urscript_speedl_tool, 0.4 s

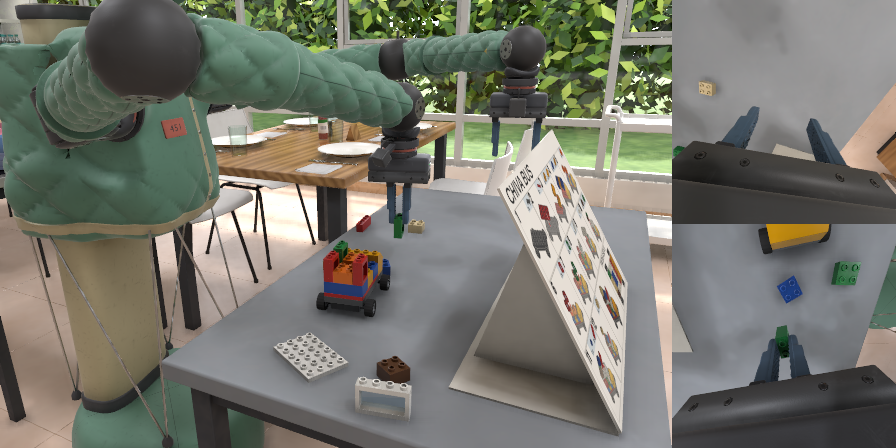R 114 320 970, 1 100 0, -96 1 26, 14. L 377 228 1124, 0 100 0, 94 0 -34, 67. Base. Camera 1154, -1 32 95, 100 2 0

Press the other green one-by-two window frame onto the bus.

speedl(in_tool([0.197, 0.026, -0.074, 0.00, -0.01, 0.07]), a=5) # right
rq_move(238) # right
speedl(in_tool([-0.002, 0.000, 0.000, 0.00, 0.00, 0.00]), a=5) # left
rq_move(99) # left
set_base([0.000, 0.000, 0.000])
